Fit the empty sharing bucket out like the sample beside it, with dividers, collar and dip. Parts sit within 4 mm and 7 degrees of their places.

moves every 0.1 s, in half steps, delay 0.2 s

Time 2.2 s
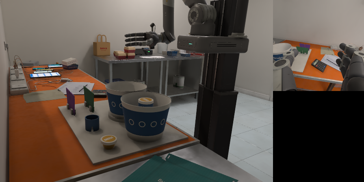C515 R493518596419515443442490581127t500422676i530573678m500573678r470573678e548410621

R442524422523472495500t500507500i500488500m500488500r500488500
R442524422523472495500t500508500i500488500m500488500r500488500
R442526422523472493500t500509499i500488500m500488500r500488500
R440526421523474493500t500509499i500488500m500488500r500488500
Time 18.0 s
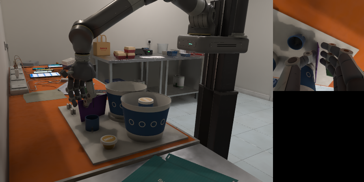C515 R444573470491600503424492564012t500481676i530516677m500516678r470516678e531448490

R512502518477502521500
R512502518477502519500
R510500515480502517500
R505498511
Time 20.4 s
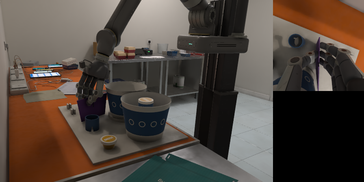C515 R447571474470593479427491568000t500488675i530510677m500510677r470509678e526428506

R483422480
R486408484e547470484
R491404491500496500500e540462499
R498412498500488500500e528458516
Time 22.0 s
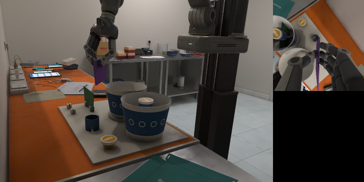C515 R463532475486593465402490515000t500488675i530510677m500510677r470509678e542400526

R558502518500462498500
R558504518500462500500
R556504516500464500500
R554504515500466500500
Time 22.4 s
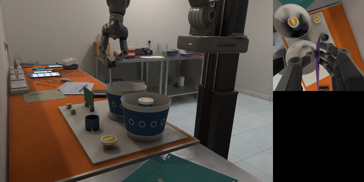C515 R477533479496592462402490486000t500488675i530510677m500510677r470509678e543397533

R549502515500468498500
R541502511500472498500
R529502508500480500500t500512495i500493497m500493498r500494498
R522502505500488500500
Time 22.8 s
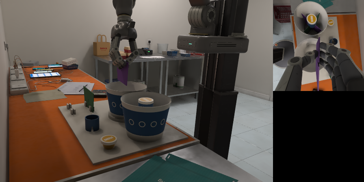C515 R488533483505592462408489461000t500488675i530510677m500510677r470509678e544395537

R510500503500494498500
hold
hold
R500500500
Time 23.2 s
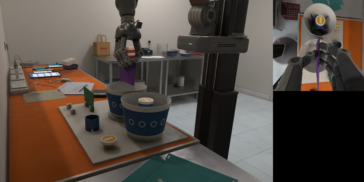C515 R492533484509592463412490454000t500488675i530510677m500509678r470509678e544395537

R502502500
R500514500e495506489
R498530500
R498550500502500500500
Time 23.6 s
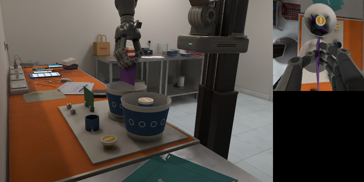C515 R492534484509592463412490454000t500488675i530510677m500509678r470509678e543395537

R498564500
R498572500
R498574500500502502500
R498574500
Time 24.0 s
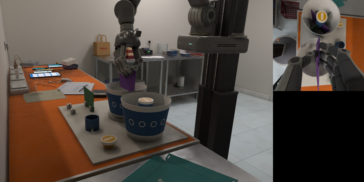C515 R492546483509593464412490454000t500488675i530510677m500509678r470509678e535402533

R500572502
R500566502
R500558500
R500542500
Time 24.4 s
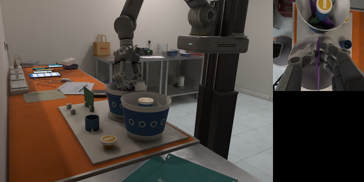C515 R491562483508593464412490454000t500488675i530510677m500509678r470509678e523412532

R502528500
R500520500
R500518500
R500510500
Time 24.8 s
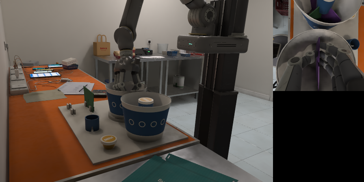C515 R491571483508593464412490454000t500488675i530510677m500509678r470509678e518417532

hold
hold
hold
Rt500506498i500497499m500496499r500497499
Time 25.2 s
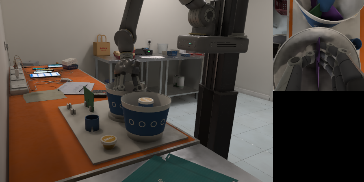C515 R491573483508593463412489454000t500488675i530510677m500509678r470509678e517418532

R500500500t500499500i500499500m500499500r500499500
R500498500t500498500i500502500m500501500r500502500
R500496500t500498500i500503500m500503500r500503500
R500488500t500497500i500504500m500504500r500504500
R502476502t500493500i500507500m500508500r500508500
R502460502t500494500e531470492
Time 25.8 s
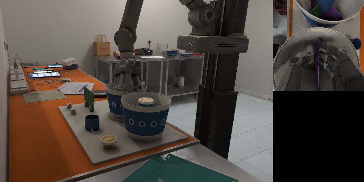C515 R491572483508593463412490454003t500486676i530512677m500512678r470511678e518417532

R500446500
R496432499504500501500t500498500i500502501
R489424505506500503500t500496500i500504501m500504500r500504500
R476434511508500503500t500494500i500506501m500505500r500505500
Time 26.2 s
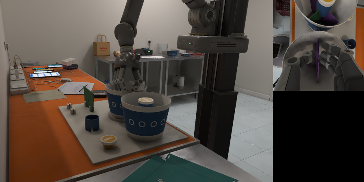C515 R491562484508593464412489454015t500480676i530518677m500519678r470518678e527409531

R463450519510500503500i500505500r500505500
R442470527510500503500
R425484532510500503500
R416494539512500504500m500501500
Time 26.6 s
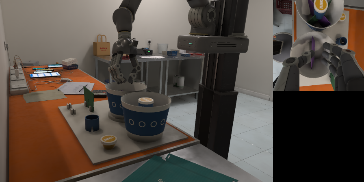C515 R485549487505595469412489454025t500475676i530523678m500523678r470523678e535403530

R412498543511500506500
R412502543511500506500
R414504543513500506500
R414510541513500508500
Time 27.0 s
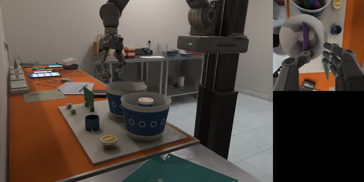C515 R466548496502597477412491453027t500474676i530524678m500524678r470524678e529409528

R420516538511500508500
R435526532509502505500
R453532522507502505500e472540484
R474534511e481530487
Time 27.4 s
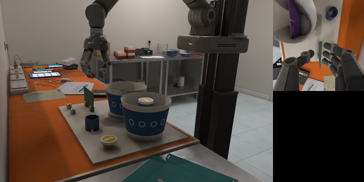C515 R448550504498599486412491452027t500474676i530524678m500524678r470524678e521417525

R492528503e487520494
R499516504
R500504502
hold
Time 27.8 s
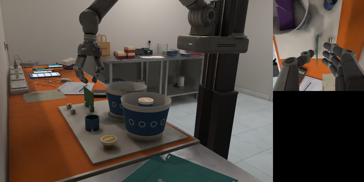C515 R443557507497599488412492453027t500474676i530524678m500524678r470524678e518422524

hold
R500512500
R498526500t500504500i500496500m500495500r500496500
R498538500t500505500i500495500r500495500
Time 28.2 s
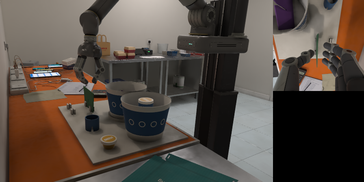C515 R443558507496599488412491453027t500474676i530524678m500524678r470524678e517423524

R498544498t500505500i500495500m500495500r500495500
R500540498t500502500i500499500m500499500r500499500
R500530500t500504499i500498499m500497499r500498499
R502522502t500503500i500497500m500498500r500497500
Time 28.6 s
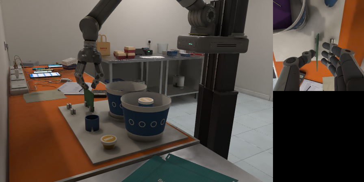C515 R442566507497599488412491453018t500478676i530520678m500519678r470520678e514428523

R502518500t500504498i500498499m500497499r500498499
R500510500t500509497i500495499m500495499r500495499
Rt500501500i500499500m500499500r500499500
Rt500503500i500498500m500498500r500498500
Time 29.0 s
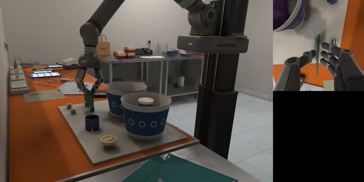C515 R443571507496599488412491453012t500482675i530517677m500517678r470517677e512431523

Rt500499502i500499501m500499501r500499501
Rt500502502i500497501m500496501r500497501
Rt500502501i500496500m500496500r500496500
Rt500504500i500495500m500495500r500495500
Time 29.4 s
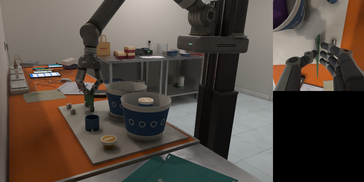C515 R442571507496599488412491453006t500485675i530515678m500514678r470515678e512431523

Rt500505500i500495500m500494500r500495500
Rt500502500i500496500r500495500
Rt500502499i500499500m500498499r500499500
Rt500508496i500497498m500496497r500497498
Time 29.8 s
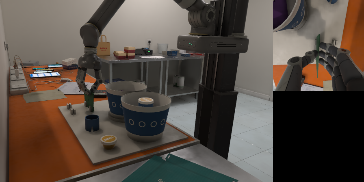C515 R442571507496599488412491453000t500487677i530510678m500510679r470510679e512430523

Rt500514493i500495497m500494496r500495497
Rt500515493i500494497m500493497r500494497
hold
hold
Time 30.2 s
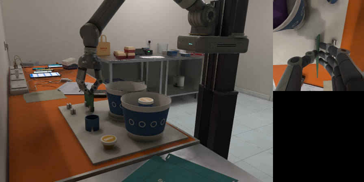C515 R442571507496599488412491453000t500488675i530510677m500509678r470510678e512431523

R500486500t500513494m500492497
R500468500
R500448500
R502434500500504500500
R502432500500516498500
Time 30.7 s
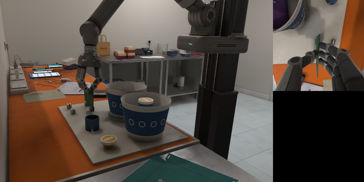C515 R442566507496599488412491453000t500488675i530510677m500509678r470510678e515426524

R500434500500530498500
R500434500500536500500
R500432500500536500500e539470481
R500432500500536500500
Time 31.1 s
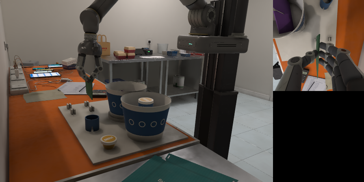C515 R442552507494599489406491467000t500488675i530510677m500509678r470510678e522418523

R500434498500538498500
R500436498500536498500
R502440500502534500500
R508448497502530500500
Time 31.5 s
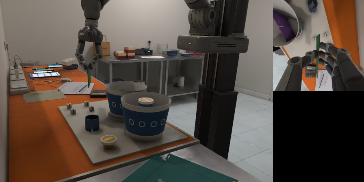C515 R443537507492599490400491495000t500488675i530510677m500509678r470510678e531412520

R513458494500526500500
R517472492500522498500
R524482489500520498500
R537492483500522500500
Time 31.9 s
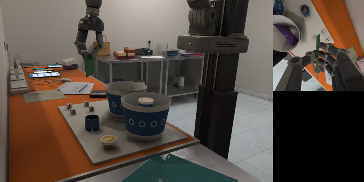C515 R445526506489599493402491518000t500488675i530510677m500509678r470510678e538408518

R545500478500526500500
R554506473500532500500
R558510473502536500500
R558512471502536500500
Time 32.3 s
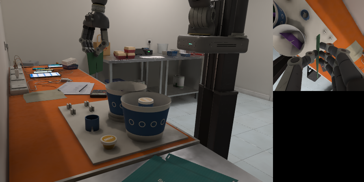C515 R453525502489599494407491536000t500488675i530510677m500509678r470510678e546404514

R560512472500536498500
R560512472500538498500e551502466
R558512471500538500500
R558512471500536500500
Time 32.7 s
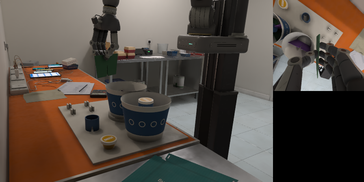C515 R466527496488599498421491561000t500488675i530510677m500509678r470510678e558404508

R558512473500536500500
R552512477502532498500
R543510480502526498500
R530506484500518500500
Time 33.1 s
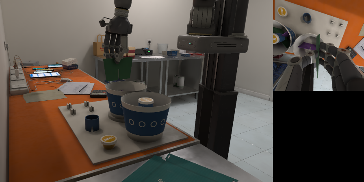C515 R479530490487599501441491580000t500488675i530510677m500509678r470510678e569405502

R519504490500512500500
R510502497500506500500
hold
hold
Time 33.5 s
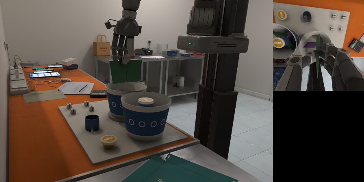C515 R485531487488599504452491587000t500488675i530510677m500509678r470510678e573406500

hold
R502516500500502500500
R502534500
R504546503502502500500
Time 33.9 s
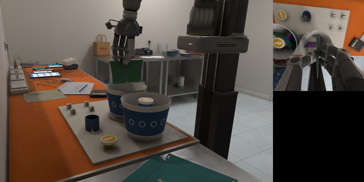C515 R486532487488599504452491588000t500488675i530510677m500509678r470510678e573406499

R504550503
R504554503502502500500
R500554502
R500554500
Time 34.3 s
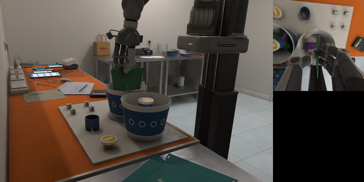C515 R486544487488599505454490588000t500488675i530510677m500509678r470510678e570412494

R500552500
R500552500
R500552500
R494552497
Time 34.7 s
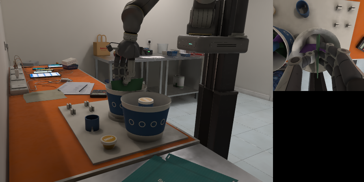C515 R486556487488599506454489588000t500488675i530510677m500509678r470510678e565418490

R492550497e478534483
R492540499
R498532498
R498524500
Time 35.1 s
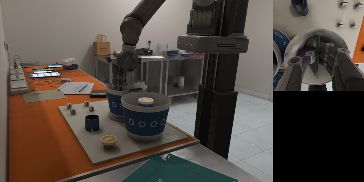C515 R485566487488599506454489588000t500488675i530510677m500509678r470510678e560425486

R500520502
hold
R500502500
Rr500493497
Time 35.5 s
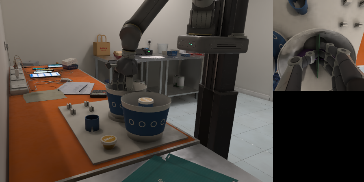C515 R485570487488599506454489588000t500488675i530510677m500509678r470510678e558427486

hold
Rt500509496i500495498m500494498r500495498
Rt500503499i500498500m500498500r500498500
R500500500t500499500i500501500m500501500r500501500
R500498500t500498500i500502500m500502500r500502500
R500496500t500497500i500503500m500503500r500503500
R500486502t500496500i500504500m500504500r500504500
R500474502t500495500i500505500m500506500r500505500
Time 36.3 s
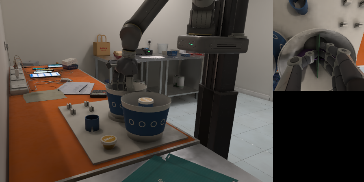C515 R485570486488599506454489588002t500486676i530511678m500511678r470511678e558427486

R500454500500500502500
R497438496t500496500i500504500m500504500r500504500
R488432484498502502500t500489500i500511500m500511500r500511500
R477438473497502504500t500481500i500519500m500518500r500519500
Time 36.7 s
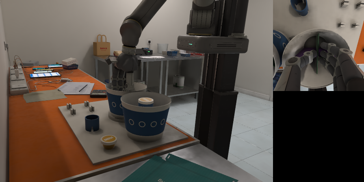C515 R485562486487599505454489588012t500482676i530516678m500517678r470516678e562421488

R462454455497502504500t500475500i500524500m500520500r500521500
R448472437497502504500t500477500i500522500m500522500r500522500
R437486425497502506500
R434494421495502505500
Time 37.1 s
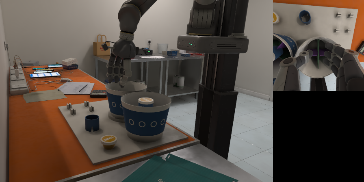C515 R478550479484599503456490589051t500462676i530537678m500536678r470536678e564421488

R432504420495502505500
R436518423495502505500
R446540434495502505500
R458556448495502505500
